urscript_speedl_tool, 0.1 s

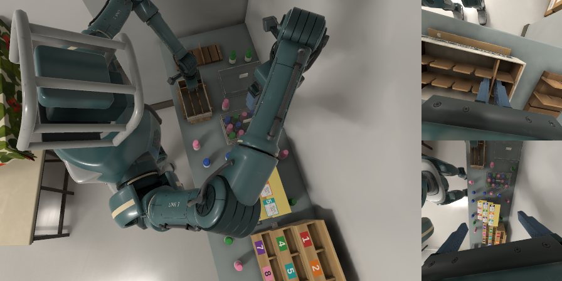R 141 574 285, -1 100 0, 84 1 54, 110. L -93 1142 588, 0 100 0, -27 0 96, 13. Base. Camera 1973, 0 96 28, 100 0 0

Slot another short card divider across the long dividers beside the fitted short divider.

speedl(in_tool([0.000, 0.000, 0.000, 0.00, 0.00, 0.00]), a=5) # right
rq_move(0) # right
speedl(in_tool([0.002, 0.002, -0.066, 0.00, 0.00, 0.00]), a=5) # left
rq_move(224) # left
set_base([0.000, 0.000, 0.00])
